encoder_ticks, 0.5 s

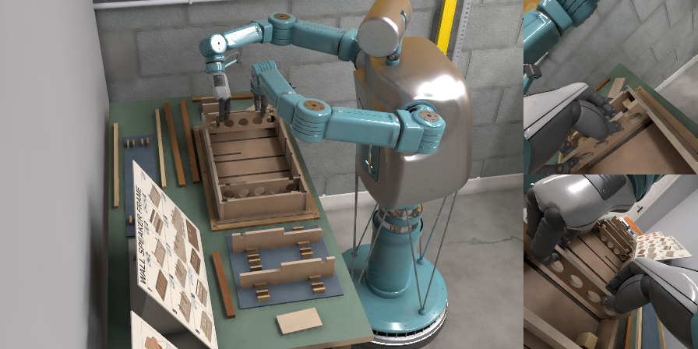R joints 105 40 -88 74 124 -73 -61, 573 -172 104, 1 3 -100, -1 100 3, 3, tips 15 38 124, 20 56 125, 4 56 125. L joints 110 -2 -93 79 104 -53 -9, 450 -173 105, 0 1 -100, -3 100 1, 3, tips 15 -37 124, 22 -54 125, 5 -56 124. Torso joints 218. Base. Camera 774 1548 1197, -15 -78 -61, -98 18 1
3241,2508,1046,2896,3459,1218,1358,3,15,38,124,20,56,125,4,56,125,3303,2021,995,2945,3236,1445,1941,3,15,-37,124,22,-54,125,5,-56,124,218,0,0,2048

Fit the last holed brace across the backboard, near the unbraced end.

3192,2508,1038,2896,3441,1256,1331,0,18,70,108,20,34,114,5,44,118,3234,2023,993,2952,3164,1459,1949,0,21,-70,107,19,-32,113,5,-46,119,219,0,0,2048
